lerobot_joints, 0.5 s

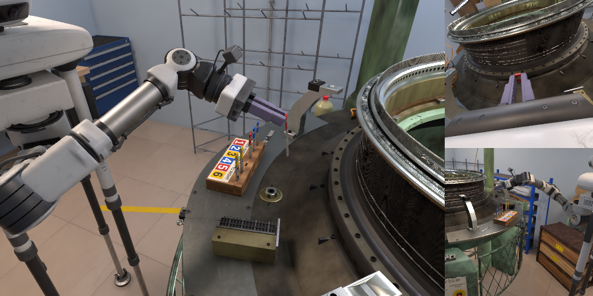R joints 25 105 -63 112 -125 77 -115, 750 317 1309, 82 42 -39, 46 -89 0, 11. Torso joints 684. Base. Camera 1046 -135 1575, -60 59 -53, 72 70 -4
{"j1.pos": 25.1, "j2.pos": 105.2, "j3.pos": -63.4, "j4.pos": 112.3, "j5.pos": -125.3, "j6.pos": 77.3, "j7.pos": -115.2, "grip.pos": 10, "t1.pos": 683.8, "forward.pos": 0.0, "left.pos": 0.0, "turn_left.pos": 0.0}

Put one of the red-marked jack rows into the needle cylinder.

{"j1.pos": 22.1, "j2.pos": 102.1, "j3.pos": -66.2, "j4.pos": 93.5, "j5.pos": -126.6, "j6.pos": 59.5, "j7.pos": -130.4, "grip.pos": 0, "t1.pos": 683.4, "forward.pos": -0.1, "left.pos": 0.2, "turn_left.pos": 0.0}
